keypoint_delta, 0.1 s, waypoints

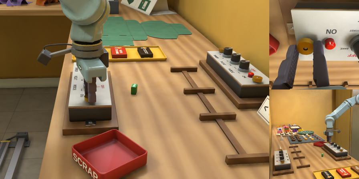R -95 316 667, 0 100 0, -35 0 94, 24. Camera 398, 1 42 91, 100 -3 0

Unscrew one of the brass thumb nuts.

R492500493517500530482500468
